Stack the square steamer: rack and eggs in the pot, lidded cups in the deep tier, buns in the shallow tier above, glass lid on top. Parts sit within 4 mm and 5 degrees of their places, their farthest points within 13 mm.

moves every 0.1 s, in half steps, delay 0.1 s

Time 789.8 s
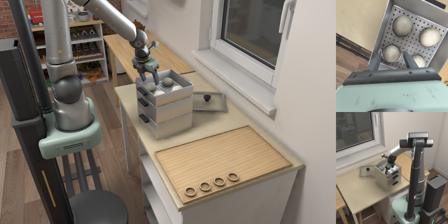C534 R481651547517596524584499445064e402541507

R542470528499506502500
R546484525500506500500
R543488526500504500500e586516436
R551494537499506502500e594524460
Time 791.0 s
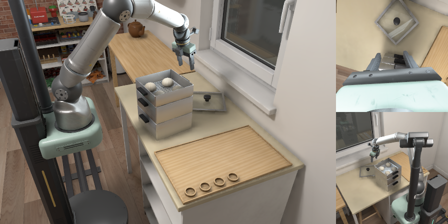C534 R526650575515598516571500430064e464566502

R581550549498512504500
R573560546498512504500
R564574541499512502500
R555582534497512501500
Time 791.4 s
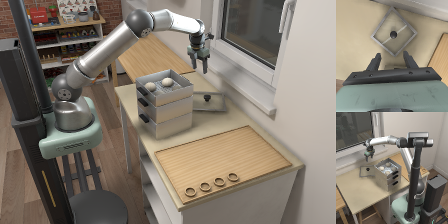C534 R543663586514598512564500423064e477585516

R545590527497512501500
R533596519499510502500
R523596512499510502500
R514586507500508500500e519560516
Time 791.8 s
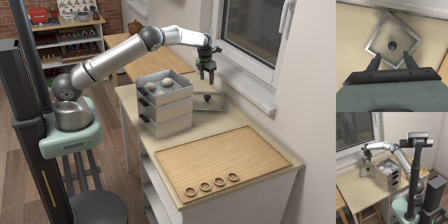C534 R551681592513599509558500418064e482598525

R507568504
R503542499
R499518502
hold
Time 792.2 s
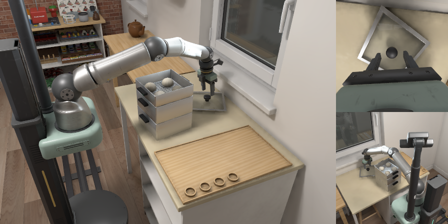C534 R553697593513599508555500416064e485608527

hold
hold
R500522500
R501542498
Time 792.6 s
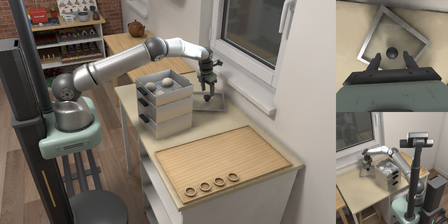C534 R553699593513599508555500417064e486609528

R502546501
R500536500
R500520500
hold
